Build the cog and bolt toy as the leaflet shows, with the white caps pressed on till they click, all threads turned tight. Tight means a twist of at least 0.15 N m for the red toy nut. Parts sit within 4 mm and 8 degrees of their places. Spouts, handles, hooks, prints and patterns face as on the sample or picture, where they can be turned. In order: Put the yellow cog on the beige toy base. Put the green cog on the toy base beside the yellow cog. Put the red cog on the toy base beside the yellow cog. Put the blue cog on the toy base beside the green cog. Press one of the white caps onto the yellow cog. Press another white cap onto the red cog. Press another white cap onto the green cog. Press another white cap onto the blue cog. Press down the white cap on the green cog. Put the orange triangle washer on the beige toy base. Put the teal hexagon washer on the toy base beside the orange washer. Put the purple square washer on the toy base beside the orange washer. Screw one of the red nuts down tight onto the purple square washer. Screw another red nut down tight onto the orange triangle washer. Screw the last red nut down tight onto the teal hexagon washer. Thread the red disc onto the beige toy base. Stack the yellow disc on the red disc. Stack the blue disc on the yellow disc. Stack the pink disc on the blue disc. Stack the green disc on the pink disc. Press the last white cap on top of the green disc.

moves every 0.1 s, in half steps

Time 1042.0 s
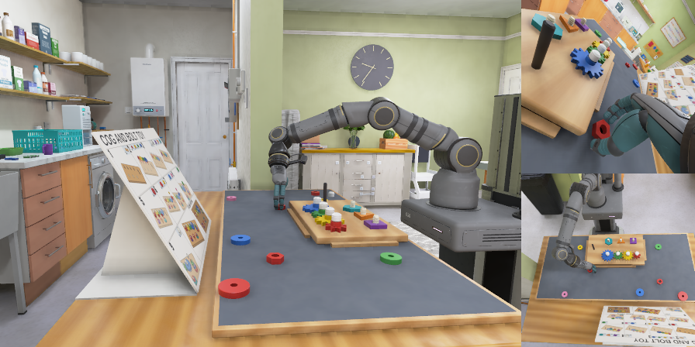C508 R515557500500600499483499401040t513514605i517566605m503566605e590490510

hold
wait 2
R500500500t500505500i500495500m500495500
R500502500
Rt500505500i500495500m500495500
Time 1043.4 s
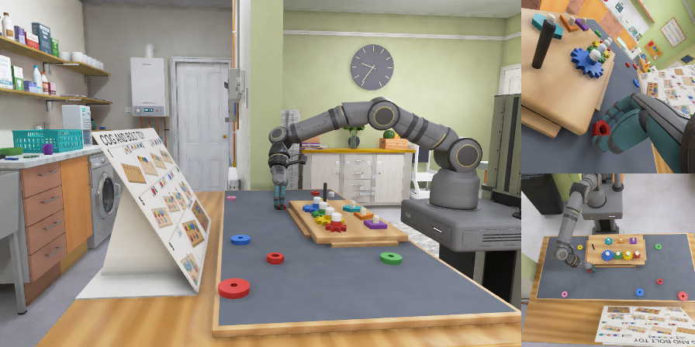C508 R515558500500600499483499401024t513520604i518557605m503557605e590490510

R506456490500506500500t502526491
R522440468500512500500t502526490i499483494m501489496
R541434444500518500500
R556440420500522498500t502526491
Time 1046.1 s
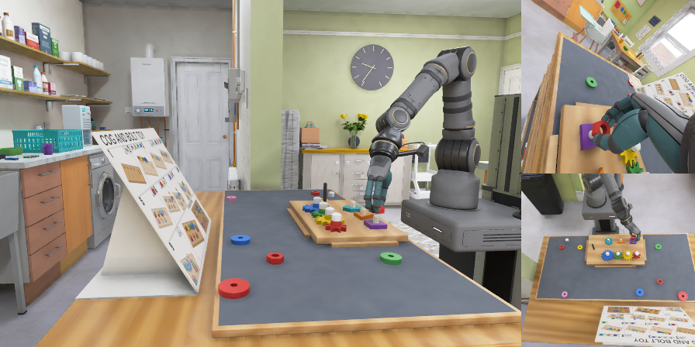C508 R565544439500600500436499423023t513521604i517556605m504556605e636457498

R494504501500494500500
R494508501
R496510501500496500500
R498514502
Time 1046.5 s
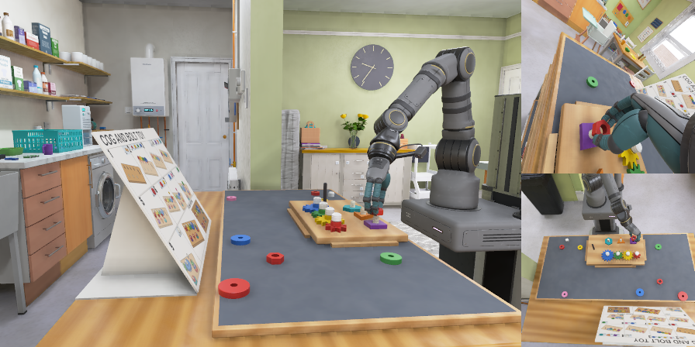C508 R564546439500600500438499421023t513521604i517556605m504556605e634457497

R498514502500502500500
R498512502500520498500
R498506502500540498500
R498504502500556500500m500491497
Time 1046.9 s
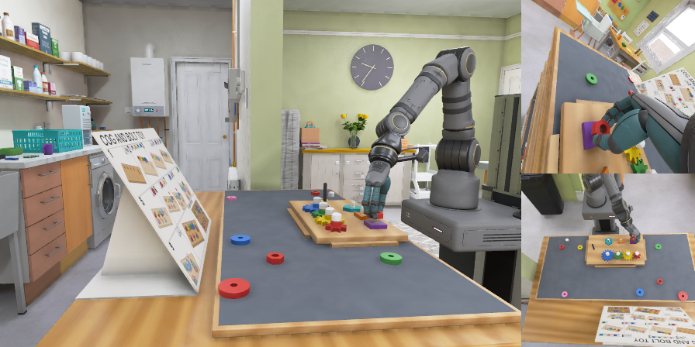C508 R564547439500600500430500428023t513521604i517556605m504556605e635457496

R498504502500562500500
R498504502500564500500e540506452
R498506502500574500500
R497504503502586500500
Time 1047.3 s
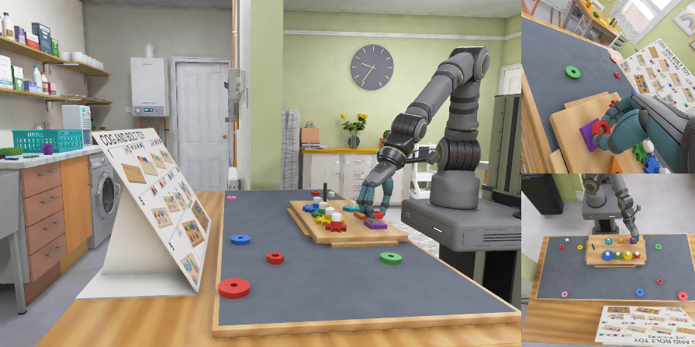C508 R564548439501600499408500461023t513521604i517556605m504556605e641458489

R497502503502600502500
R497502505502606502500
R499502504500600502500
R499502504500584502500
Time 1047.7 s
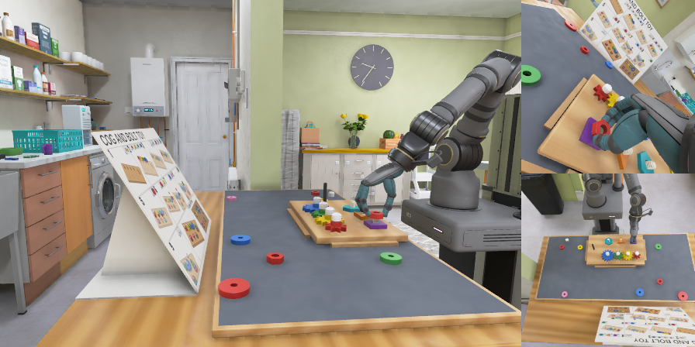C508 R564547439500600500402500522023t513521604i517556605m504556605e651466471

R498502502500558502500
R498502502500532500500
hold
hold
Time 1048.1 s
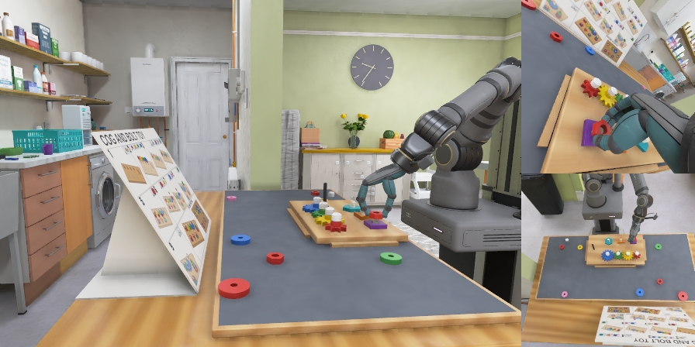C508 R564547439500600500411500546023t513521604i517556605m504556605e652471465

hold
R506502507t501514497i500492498m500495499
R517500513500498500500t500499500i500499500m500499500
R538500524i500501500m500501500
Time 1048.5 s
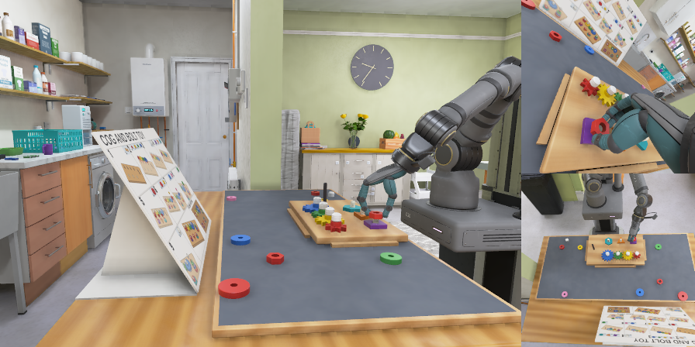C508 R566548440499600500411500546024t514521604i517559606m504556605e653470466

R558500528500496500500t498498500i500500499m500501500
R563500506t499497500i500499499m500503500e529476539
R555500479502496500500t500496500m500504500e514484526
R533502454t500492500i500508500m500508500e497496503
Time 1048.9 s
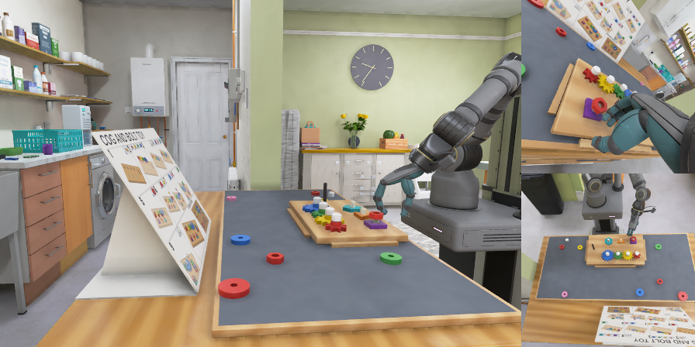C508 R576548440499600500410499544030t513517604i517560605m504560605e658466472

R511500440500496498500t500488500i500513501m500513500e489512480
R488500437t500489500m500512500e482524465
R471500443500496498500i500507500e477528460
R457502463m500506500e470524466
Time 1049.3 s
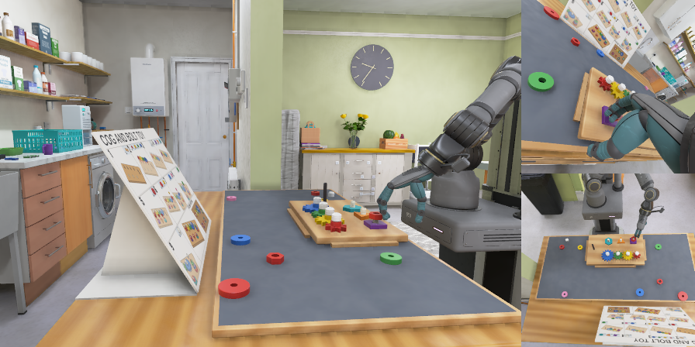C508 R573548428500600501409500542053t513506604i517573605m503571605e654471465

R450502487500496500500m500506500
R457502518m500505500
R468500542498496500500m500503500
R488500558m500499500
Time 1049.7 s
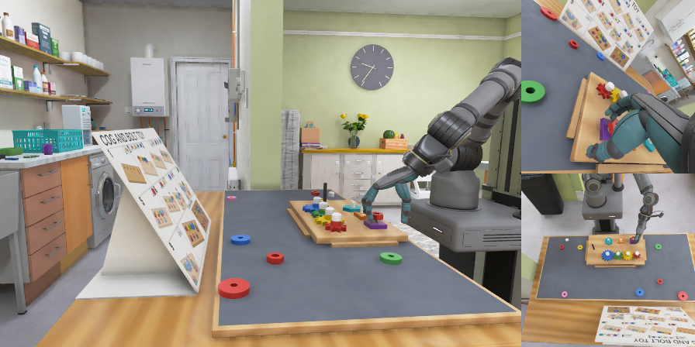C508 R567548433500600500408500540056t513505604i517573605m504575605e651470466

R506500564500496500500
R528500559
R542500548500498500500m500498500
R548502524500498500500i500499500
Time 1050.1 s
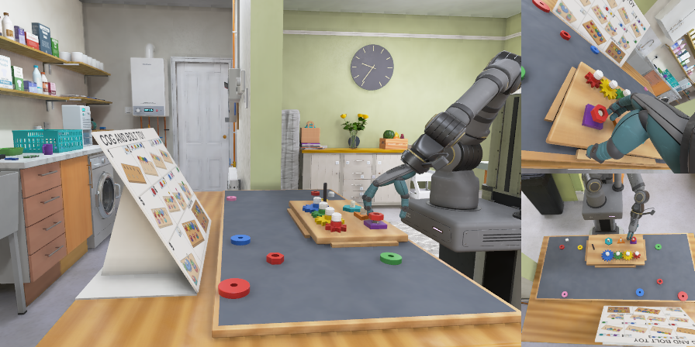C508 R572548442500600500408500539057t513505604i517575605m503573605e654466472

R548502502500496500500
R535502474i501497500
R520500454
R499500443500498500500i500499500
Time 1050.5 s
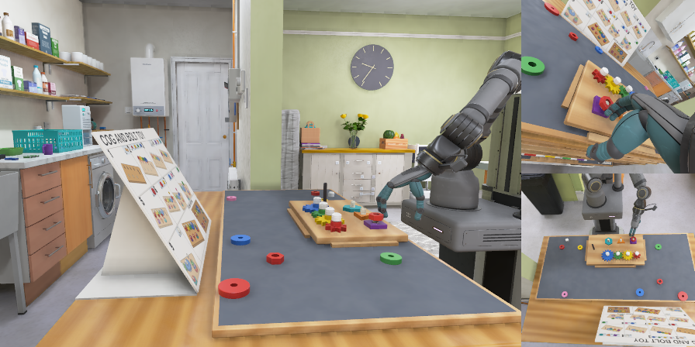C508 R578548436499600500407499537055t513505604i518572605m504573605e658465474

R481500441500496498500i500501500
R463502453500496498500
R450502470500496500500
R448502497500496500500m500503500
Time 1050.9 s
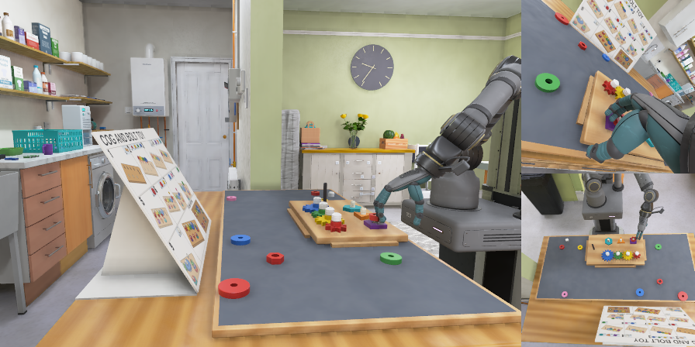C508 R571549428500600501406499535055t513505604i518573605m504572605e653470466

R456500522
R471500545498496500500m500503500
R489500560m500501500
R511502565500496500500
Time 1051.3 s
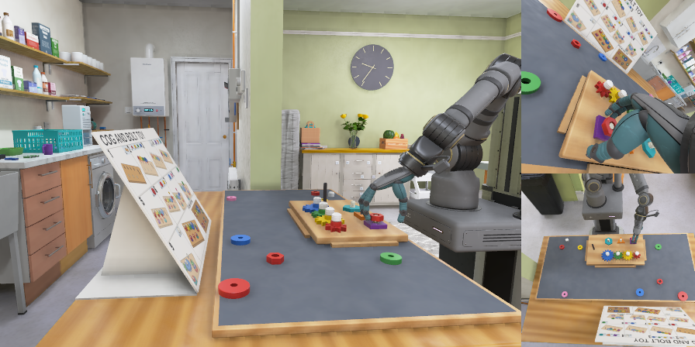C508 R567549436499600500406499533056t513505604i518573605m504575605e652468469

R530502559
R542502542500496500500m500498500
R550502520
R545500492m500499500
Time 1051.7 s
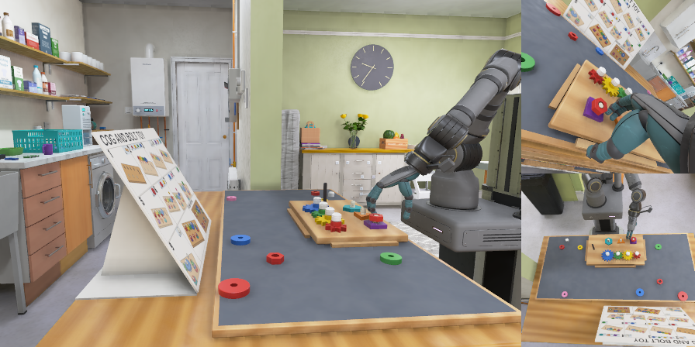C508 R575549442499600500405499531056t513505604i518574605m504573605e656463476

R534500468500498498500i500497500
R513500450
R495500442500496500500i500499500
R477500444500496500500i501501500
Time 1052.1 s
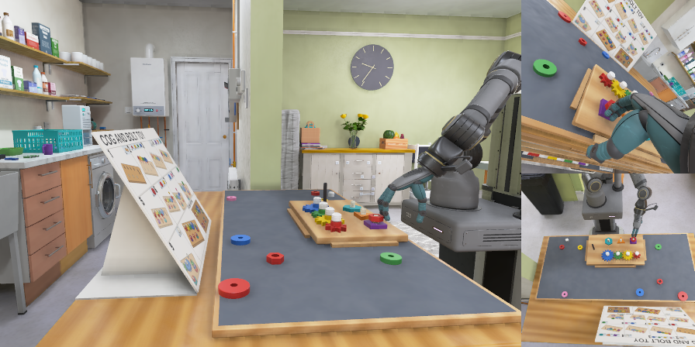C508 R578549433499600500405499530054t513505604i517572605m503571605e657465474

R463502453500496500500
R450502476500496498500i500501500
R447502502m500504501
R460502532498496500500
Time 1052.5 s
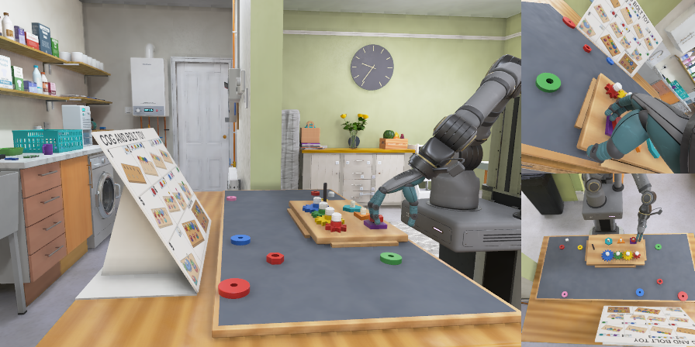C508 R570550430500600500404500528055t513505604i518573605m504573605e653469468

R475502553498496500500
R477498554m500499500
R473494545500498500500
R479494525
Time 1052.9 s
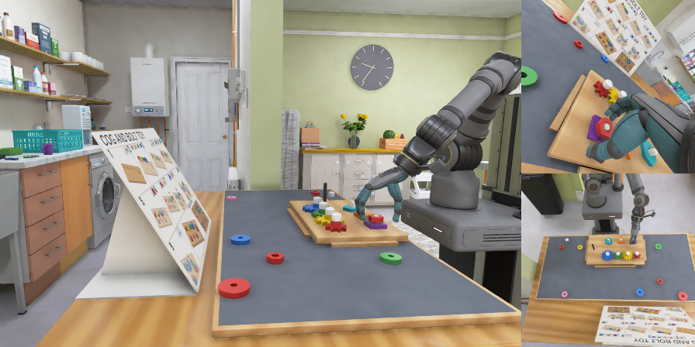C508 R565549438500600500403500526055t513505604i518573605m504573606e650466471

R489496513
hold
hold
hold
R509500504
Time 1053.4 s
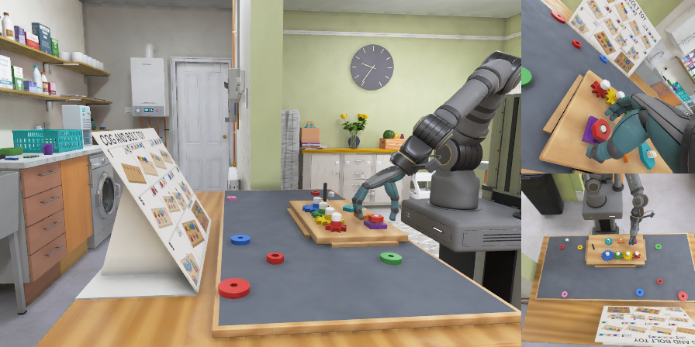C508 R565549439499600500403499526055t513505604i518573605m504573606e650466472

R522500507
R543500519
R555500527
R552502523
